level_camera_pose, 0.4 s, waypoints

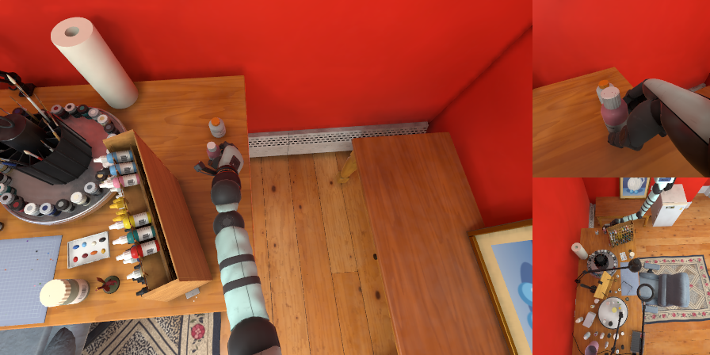R -161 757 371, -56 74 37, 56 0 83, 38, tips 15 19 125, 23 72 125, 5 72 126, -12 43 56, -28 40 51. Base. Camera 813, 0 93 36, 100 0 0
R460689343444574537556500583038t500500500i500500500m500500500r500500500l500500500 B500500500

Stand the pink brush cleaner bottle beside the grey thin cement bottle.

R460689343444574537556500583053t500492499i501509500m500509500r500498505l500499504
